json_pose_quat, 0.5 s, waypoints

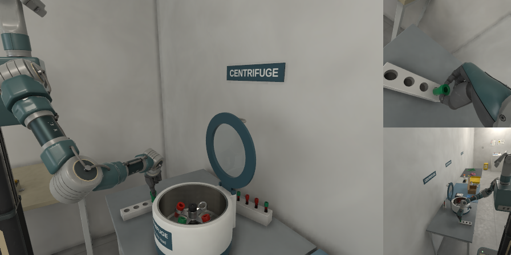R 452 -94 81, 11 -3 -99, 15 99 -1, 13, tips 15 27 124, 15 64 125, 7 44 66, -10 41 58, -21 40 53. Base. Camera 190 -966 605, 46 85 -25, 88 -48 -3
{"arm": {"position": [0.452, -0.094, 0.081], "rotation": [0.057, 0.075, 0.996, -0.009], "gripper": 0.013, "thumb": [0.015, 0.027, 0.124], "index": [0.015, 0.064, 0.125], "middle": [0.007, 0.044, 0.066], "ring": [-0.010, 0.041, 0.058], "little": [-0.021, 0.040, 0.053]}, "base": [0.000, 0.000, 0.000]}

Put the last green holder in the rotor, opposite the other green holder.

{"arm": {"position": [0.473, -0.114, 0.151], "rotation": [0.076, 0.052, 0.996, -0.001], "gripper": 0.000, "thumb": [0.016, 0.041, 0.121], "index": [0.017, 0.051, 0.121], "middle": [0.007, 0.045, 0.063], "ring": [-0.010, 0.041, 0.057], "little": [-0.021, 0.041, 0.051]}}
